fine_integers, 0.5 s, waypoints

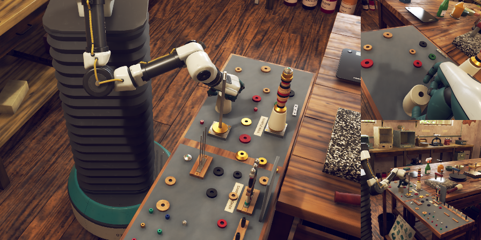R 416 -256 925, -4 32 -95, 99 13 0, 32, tips 16 14 108, 16 79 109, 6 44 74, -10 40 66, -21 39 60. Base. Camera 243 -1447 1895, 1 74 -67, 100 -1 1
41553,-25603,92451,-19010,-21598,-3198,3204,1595,1447,10801,1585,7940,10891,641,4363,7413,-959,4025,6640,-2130,3916,5991,0,0,0

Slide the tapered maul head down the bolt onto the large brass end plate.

41540,-25624,91670,-19016,-21604,-3210,2315,1595,1947,10701,1706,6977,10720,642,4364,7424,-959,4025,6647,-2112,3918,6001,-5,-25,0
